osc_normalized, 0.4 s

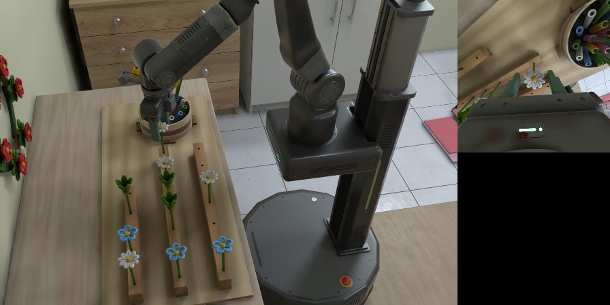R 512 63 142, 0 0 -100, -42 -91 0, 57. Base. Camera 505 1095 1030, -12 -71 -69, -98 17 0

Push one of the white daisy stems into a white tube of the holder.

[-0.001, -0.003, -0.002, 0.000, 0.000, 0.000, 0.48, 0.000, 0.000, 0.000]
